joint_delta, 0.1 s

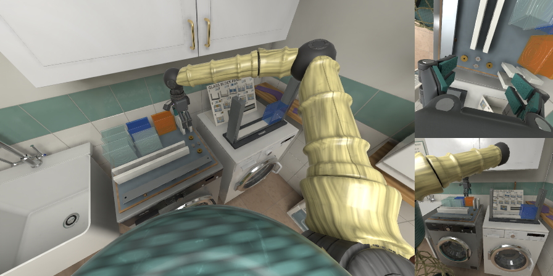R joints 107 23 72 102 -79 -77 -37, 716 39 1097, 5 -2 -100, 93 37 3, 105. Torso joints 745. Base. Head -8 48. Camera 128 -12 1592, 66 -9 -75, -14 -99 0

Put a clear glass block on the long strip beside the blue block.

R478455503479483524529500 E500500
